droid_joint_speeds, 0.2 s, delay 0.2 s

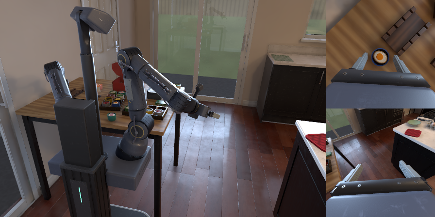R joints 91 -28 -29 120 60 76 72, 93 -511 278, 74 -46 -50, -53 -85 0, 110. L joints 34 44 -4 51 -18 47 8, 581 632 62, 33 28 -90, 64 -77 0, 76. Torso joints 503. Base. Camera -914 -544 758, 88 21 -43, 24 -97 2

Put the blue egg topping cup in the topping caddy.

[0.00, 0.00, 0.00, 0.00, 0.00, 0.00, 0.00, 0.00, 0.01, 0.02, 0.00, 0.01, 0.00, -0.03, 0.01, 0.52, 0.000, 0.000, 0.000, 0.00]
